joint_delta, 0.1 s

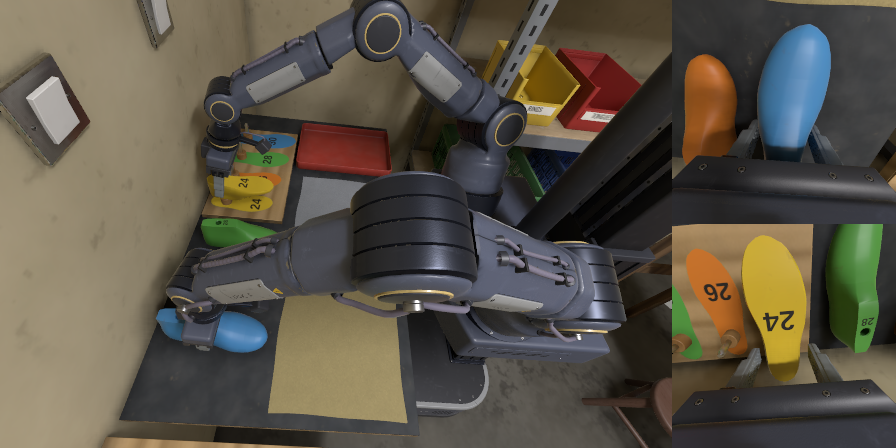R joints -16 63 -20 59 -3 51 8, 665 -132 847, 18 2 -98, -1 100 2, 63. L joints 1 57 -3 75 -22 39 12, 616 205 788, 17 -5 -98, 1 100 -5, 62. Torso joints 493. Base. Camera 423 419 1414, -6 -62 -78, -99 -4 10

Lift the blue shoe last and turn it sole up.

R516441534509527536474500 L563439580523561527438490 B500500500
